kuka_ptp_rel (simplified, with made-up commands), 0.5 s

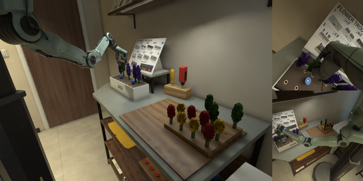R joints 1 58 60 -23 -88 35, 868 -86 219, 0 0 -100, 74 -67 0, 19, tips 19 30 148, 20 83 150, 8 54 76, -13 51 67. Torso joints 613. Base. Camera -368 -574 446, 89 27 -35, 26 -96 -8

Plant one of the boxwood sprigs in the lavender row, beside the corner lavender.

PTP_REL {A1 0.04, A2 -0.52, A3 -0.44, A4 0.01, A5 0.89, A6 0.35}
GRIP(4.1)
